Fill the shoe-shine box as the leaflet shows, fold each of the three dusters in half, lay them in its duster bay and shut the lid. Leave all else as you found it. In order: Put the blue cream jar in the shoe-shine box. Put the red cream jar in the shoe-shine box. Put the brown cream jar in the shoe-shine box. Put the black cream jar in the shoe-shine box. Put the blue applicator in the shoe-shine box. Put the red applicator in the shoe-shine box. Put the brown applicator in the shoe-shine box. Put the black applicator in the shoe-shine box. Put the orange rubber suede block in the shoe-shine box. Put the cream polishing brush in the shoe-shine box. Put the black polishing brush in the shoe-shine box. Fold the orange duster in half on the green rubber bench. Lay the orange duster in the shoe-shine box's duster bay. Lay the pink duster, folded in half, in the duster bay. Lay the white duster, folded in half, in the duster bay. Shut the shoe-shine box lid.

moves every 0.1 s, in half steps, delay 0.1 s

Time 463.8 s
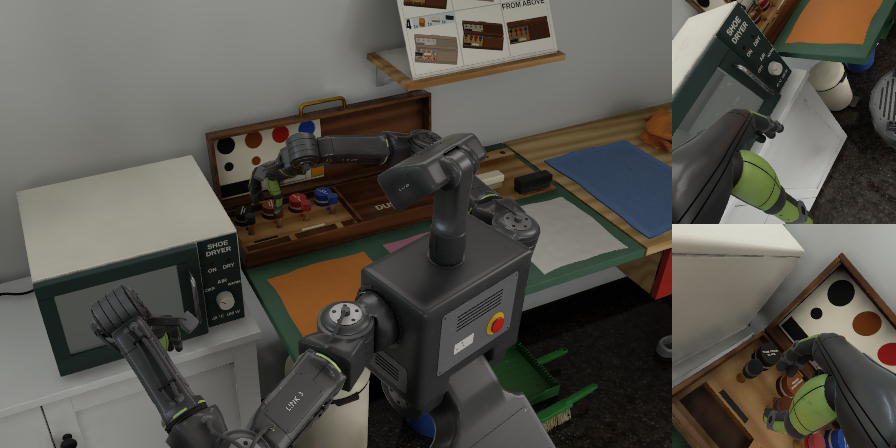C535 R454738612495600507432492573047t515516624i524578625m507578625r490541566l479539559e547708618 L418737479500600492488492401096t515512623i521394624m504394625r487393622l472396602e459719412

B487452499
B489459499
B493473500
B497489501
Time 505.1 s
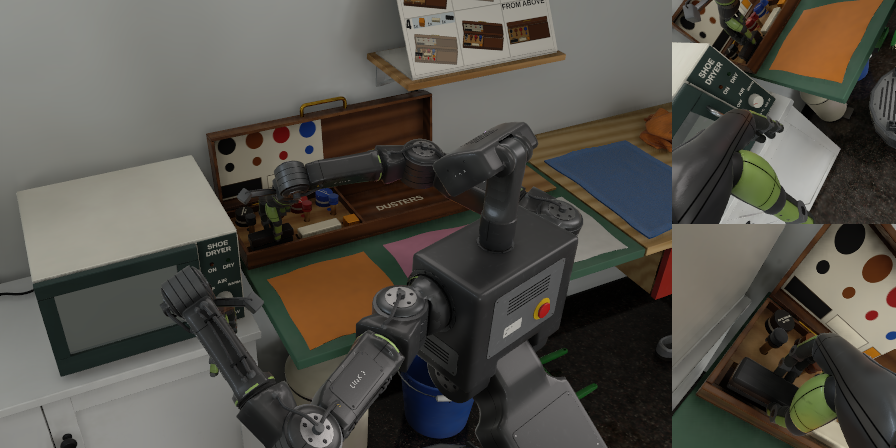C535 R456749600500600500459500591029t514523624i523567626m506567625r490543555l478542551e541705600 L440736489499600492488492401096t515512623i521394624m504394625r487393622l472396602e481719421

hold
hold
R501498502500504500500
R500500500500506500500
R500502500500506500500
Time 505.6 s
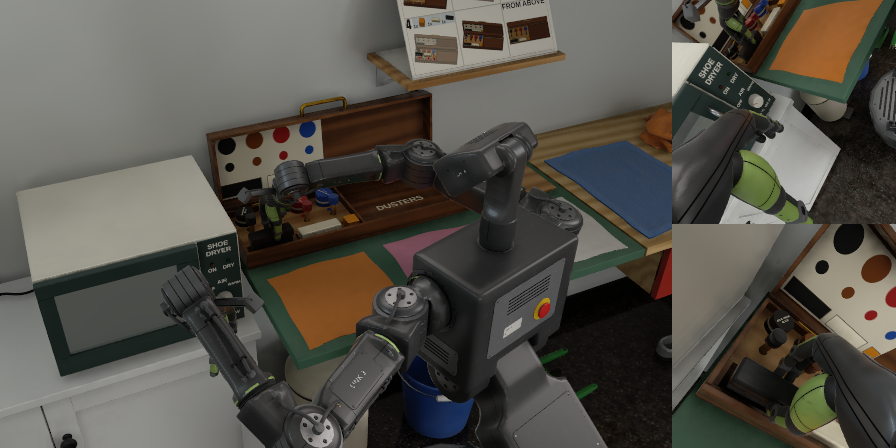C535 R456749600500600500460500592029t514523624i523567626m506567625r490543555l478542551e540705599 L441736489499600492488492401096t515512623i521394624m504394625r487393622l472396602e481719421

R502502499500504500500
R503504501
R503504501
R503504501t503522494m500490496
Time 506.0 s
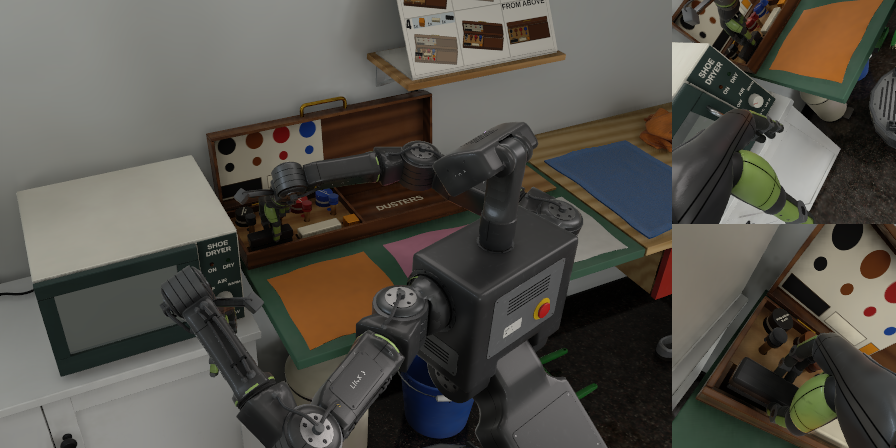C535 R456750600500600500463500593029t514523624i523567626m506567625r490543555l478542551e540706598 L440736489499600492488492401096t515512623i521394624m504394625r487393622l472396602e481719421

R503504501
hold
R502500499
hold
